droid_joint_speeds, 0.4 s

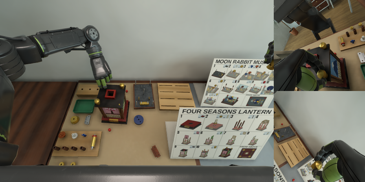R joints 94 95 -58 115 106 -85 1, 352 -395 455, 0 0 -100, 92 40 0, 18, tips 15 28 124, 24 61 125, 6 61 126, -10 43 56, -22 42 51. L joints 91 29 -106 68 129 -96 -123, 463 173 214, -1 0 -100, 93 38 -1, 18, tips 15 -28 124, 24 -61 125, 6 -60 124, -10 -40 63, -21 -39 57. Torso joints 473. Base. Head 0 55. Camera 95 -1 680, 57 0 -82, 0 -100 0

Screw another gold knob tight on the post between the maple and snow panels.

[-0.01, 0.01, -0.01, 0.01, 0.00, 0.02, 0.00, 0.97, 0.000, 0.000, 0.000, 0.000, 0.000, 0.000, 0.000, 0.000, 0.000, 0.000, 0.000, 0.000, 0.000, 0.000, 0.000, 0.01, -0.20, -0.05, -0.08, -0.23, -0.29, -0.62, 0.98, 0.001, -0.012, -0.005, -0.001, 0.009, -0.003, 0.000, 0.005, -0.002, 0.000, 0.000, -0.010, -0.001, 0.002, -0.007, 0.006, 0.000, 0.000, 0.000, 0.00, 0.00]
